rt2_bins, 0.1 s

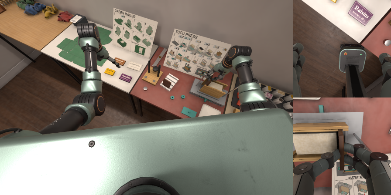R 484 -502 179, 2 4 -100, 52 85 5, 1, tips 0 -10 144, 12 8 146, -12 8 146. L 590 193 266, 0 0 -100, 0 -100 0, 126, tips 0 75 145, 12 -74 147, -12 -74 147. Base. Camera 113 -8 832, 39 -4 -92, -11 -99 0

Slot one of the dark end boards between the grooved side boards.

0 128 128 120 128 128 128 255 128 128 128 128 128 128 128 128 128 128 128 128 128 128 128 0 128 128 128 128 128 128 128 128 128 128 128 128
